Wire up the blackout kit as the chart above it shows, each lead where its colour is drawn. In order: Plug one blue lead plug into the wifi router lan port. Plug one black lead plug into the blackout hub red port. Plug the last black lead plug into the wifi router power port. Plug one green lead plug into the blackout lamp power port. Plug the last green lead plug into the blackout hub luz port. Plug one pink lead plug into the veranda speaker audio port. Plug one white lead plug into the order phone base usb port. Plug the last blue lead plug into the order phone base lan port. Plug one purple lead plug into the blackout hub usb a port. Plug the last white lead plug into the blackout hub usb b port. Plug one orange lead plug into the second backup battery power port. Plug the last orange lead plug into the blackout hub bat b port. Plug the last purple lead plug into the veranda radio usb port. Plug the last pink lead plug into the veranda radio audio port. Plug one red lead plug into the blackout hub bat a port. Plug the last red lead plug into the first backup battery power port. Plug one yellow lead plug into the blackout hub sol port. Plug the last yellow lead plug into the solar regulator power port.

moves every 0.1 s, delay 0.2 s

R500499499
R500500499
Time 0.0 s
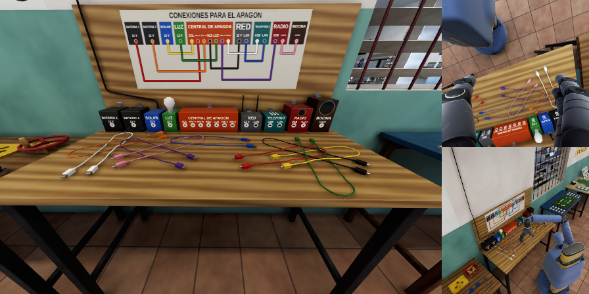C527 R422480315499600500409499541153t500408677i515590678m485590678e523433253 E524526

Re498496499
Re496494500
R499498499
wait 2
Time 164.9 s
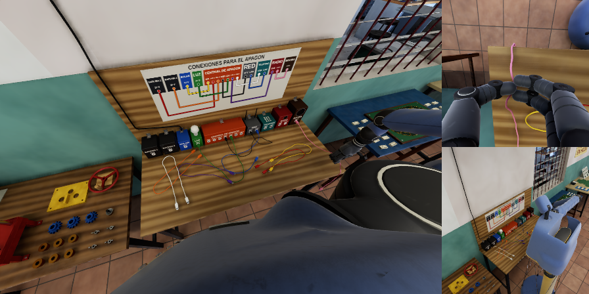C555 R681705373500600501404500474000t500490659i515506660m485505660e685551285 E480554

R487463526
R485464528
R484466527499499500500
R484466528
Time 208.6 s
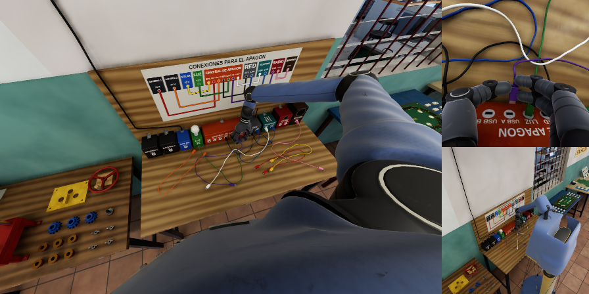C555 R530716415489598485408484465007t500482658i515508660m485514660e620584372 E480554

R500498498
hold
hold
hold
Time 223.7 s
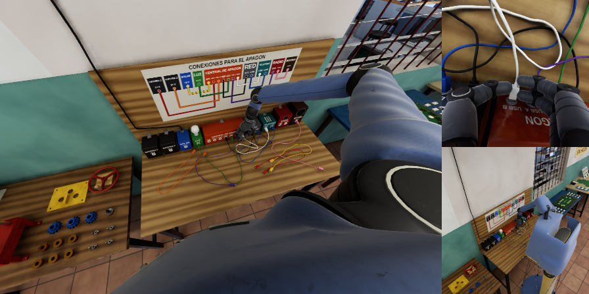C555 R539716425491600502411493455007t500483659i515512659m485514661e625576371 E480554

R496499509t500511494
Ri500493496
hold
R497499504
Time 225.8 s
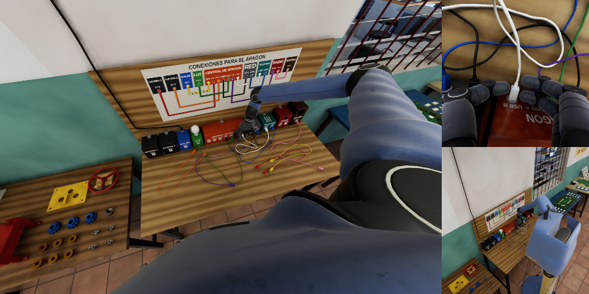C555 R539716425491600502411493455019t500478658i515520660m485519659e625576371 E480554

R500495497
R501485493500501499500m500502502
R500476486500504498500m500500501
R494473472499511496500m500498500e504490499
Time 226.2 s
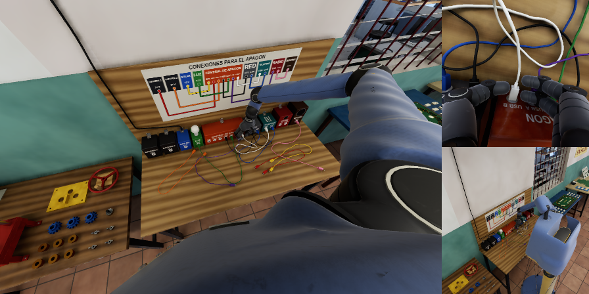C555 R539714424491600503411493456020t500479659i515520660m485522660e627575370 E480554

R482477461498516496500e496493504
R465486459498515497500e483501511
R454496461498514498500e473509516
R449500463499513498500e468512518
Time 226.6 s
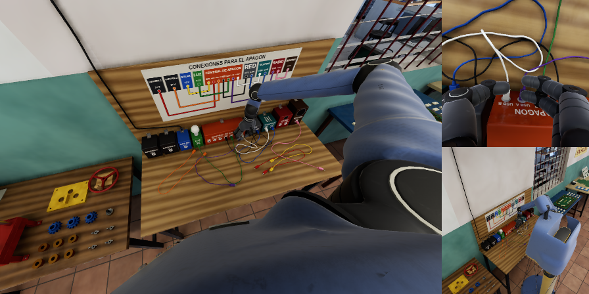C555 R532705411495600503404496473019t500479659i515520660m485520660e625572371 E480554

R449500464499513499500e464513518
R449499463499513499500e462512518
R449499463499512500500e460512517
R449499463499512500500
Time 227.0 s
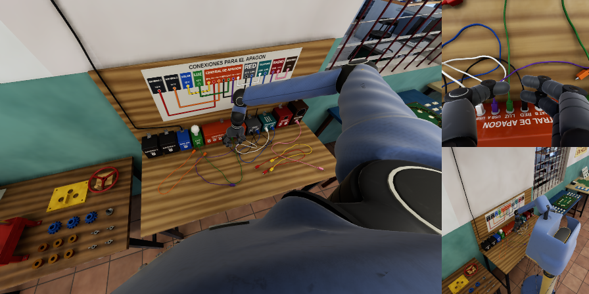C555 R513705397497600502400498491019t500479659i515520660m485520660e611577379 E480554

R449499463499513499500
R449499463499513499500
R449499463500512500500e445501516
R449499463500512500500e441494516
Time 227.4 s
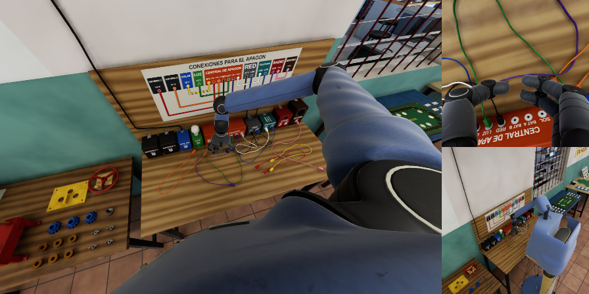C555 R491705382499600502401498510019t500479659i515520660m485520660e590583386 E480554

R449498464499513499500e439496513
R451499463499513499500e438494510
R449499464499513500500e438498506
R450499464499512500500e443507501
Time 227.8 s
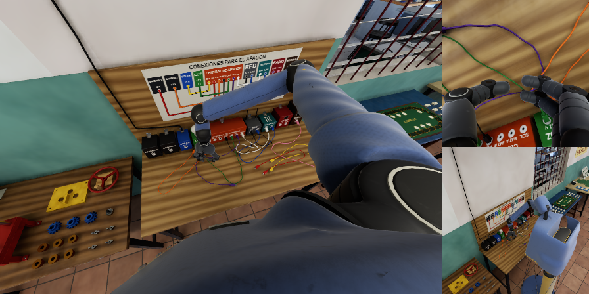C555 R470705366500600501404499529019t500479659i515520660m485520660e563581392 E480554

R450500463499512500500e445514497
R450500463499513500500e445514494
R451503464499513500500e439502493
R454511467500511500500e441500491
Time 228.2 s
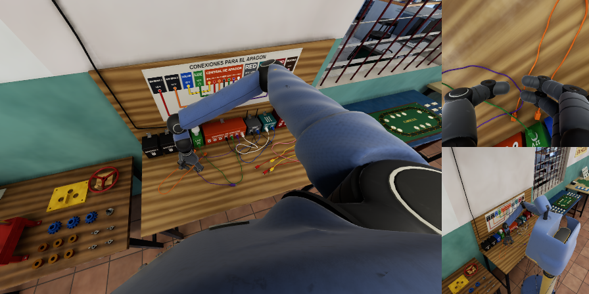C555 R446706349500600500413500549019t500479659i515520660m485520660e537585391 E480554

R460518472500509500500e452511488
R471521478500507500500e470519489
R483517487500505501500
R493509493
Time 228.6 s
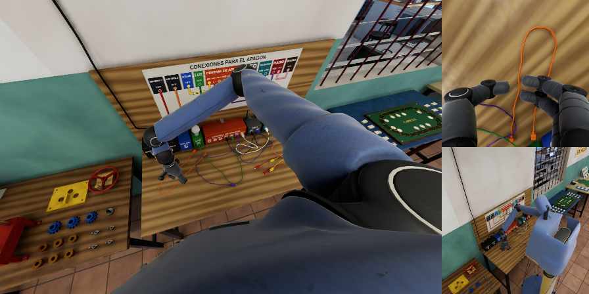C555 R431712339501600500420501560019t500479659i515520660m485520660e516588387 E480554

hold
R500499500
hold
R499502499
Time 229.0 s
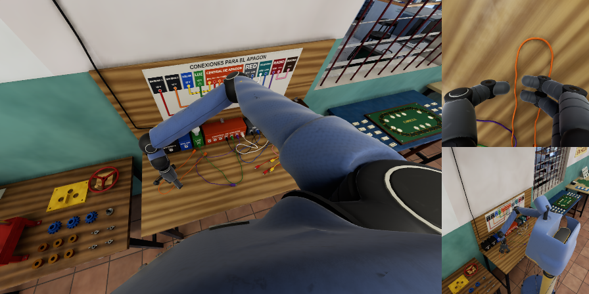C555 R427715336500600500422500562019t500479659i515520660m485520660e514590386 E480554

R499511499
R499519499
R499519499
R499514500
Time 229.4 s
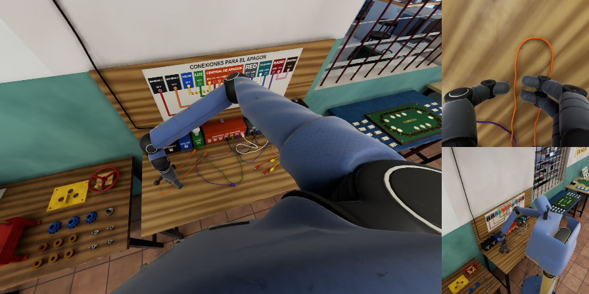C555 R427720337500600499422501562019t500479659i515520660m485520660e514594385 E480554

R500510499
R500508498
hold
hold
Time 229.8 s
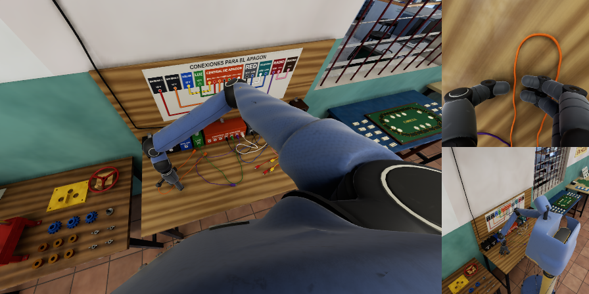C555 R427725337500600500422500562019t500479659i515520660m485520660e514597384 E480554

Rt500504500i500496500m500496500
hold
Ri500496501m500496501
Rt500503501i500496501m500496501
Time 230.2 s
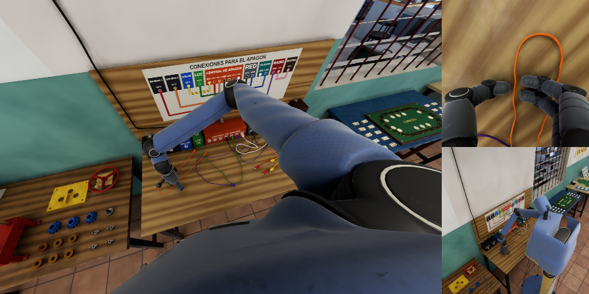C555 R427725337500600500422500562013t500482658i515517659m485517659e514597384 E480554

Rt500503501i500496501m500496501
Rt500503500i500495500m500496500
Rt500504500i500495500m500495500
Ri500495500
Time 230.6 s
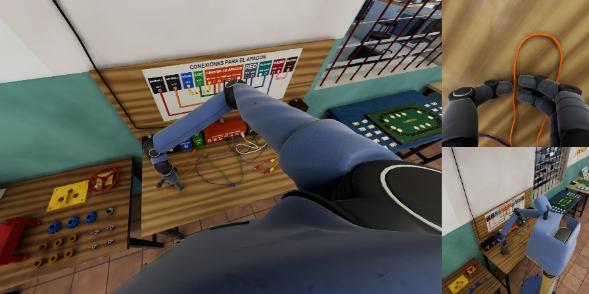C555 R427725337500600500422500562005t500485658i515513660m485512660e514597384 E480554

Rt500503501i500496501m500496501
Rt500503501m500497501
Rt500504501i500496501m500496501
Rt500504500i500495500m500495500
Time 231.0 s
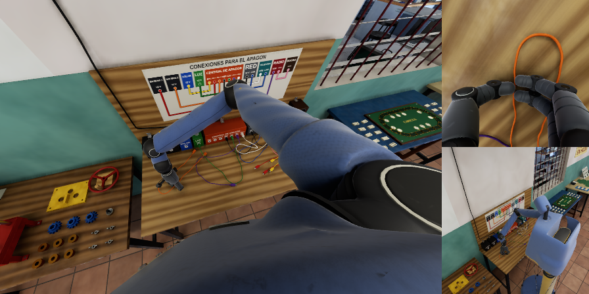C555 R427725337500600500422500562000t500489658i515508660m485508660e514597384 E480554

Rt500504500
Rt500502499i500498499m500498499
Rt500505497i500497498m500496498
Rt500507496i500495497m500494497
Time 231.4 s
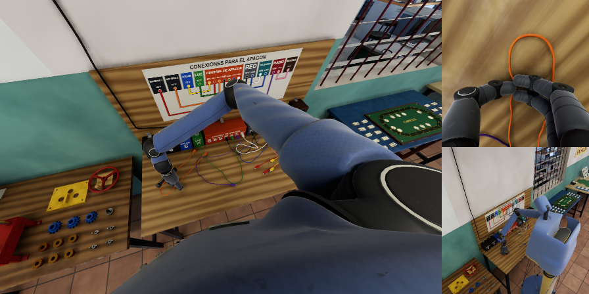C555 R427725337500600500422500562000t500490659i515505660m485506660e514597384 E480554

hold
hold
R500501499
R500493498e499493502
R499484495
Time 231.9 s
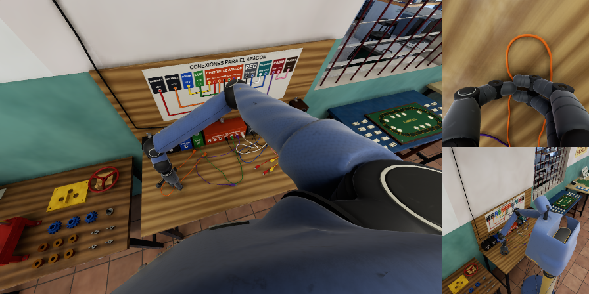C555 R427725337500600500422500562000t500491659i515505660m485505660e514597384 E480554

R495482483501497500500
R491488470501494500500
R487494463500493499500
R487498461500493499500
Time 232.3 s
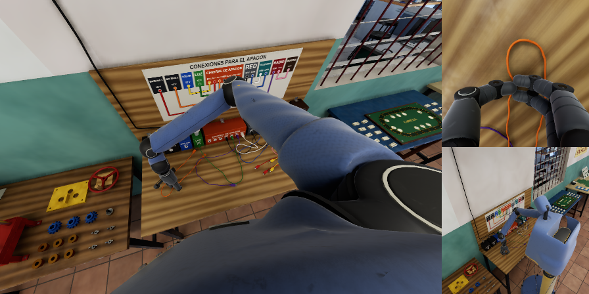C555 R425719330500600500419499559000t500491659i515505660m485505660e510594383 E480554

R487499461500492500500e472504488
R488499461500492500500e472504487
R488499462500493500500e472505486
R488500461500493500500
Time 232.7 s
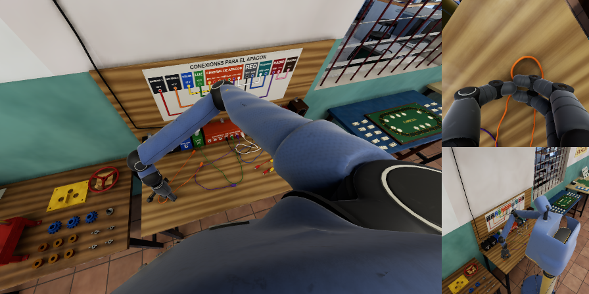C555 R420719314500600500413500549000t500491659i515505660m485505660e498596378 E480554

R487499461500492500500
R487499461500492500500
R488500461500493500500
R489502464500493500500e474505482
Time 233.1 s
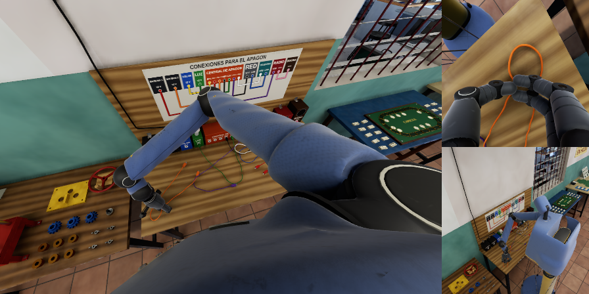C555 R415719298500600500408500539000t500491659i515505660m485505660e485599371 E480554

R491509474500495500500
R495516485500497500500
R498512493
hold
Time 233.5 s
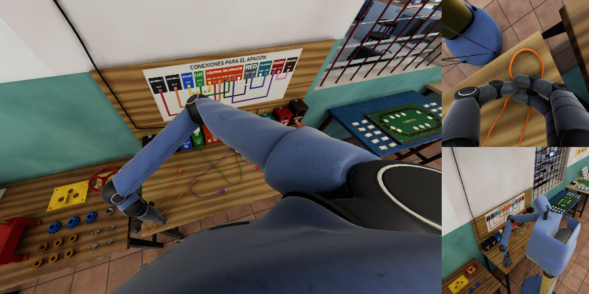C555 R411723287500600500405500532000t500491659i515505660m485505660e477603365 E480554

hold
hold
R500500499
hold
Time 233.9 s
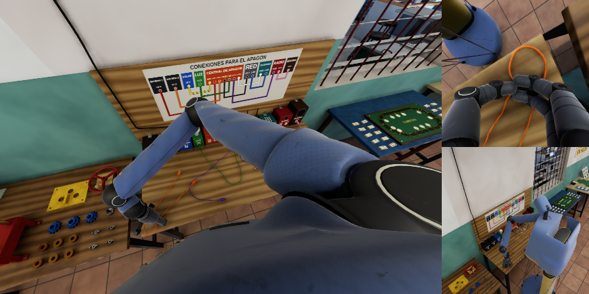C555 R411724287500600500405500532000t500491659i515505660m485505660e477604364 E480554

hold
R500500500
hold
hold
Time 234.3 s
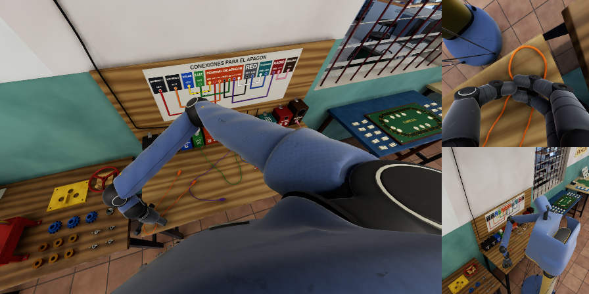C555 R411725287500600500405500532000t500491659i515505660m485505660e477604364 E480554

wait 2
Rt500504497i500497498m500497498
Rt500497498i500505499m500505499
Rt500488500i500514500m500514500
Rt500485500i500517500m500517500
Rt500488501
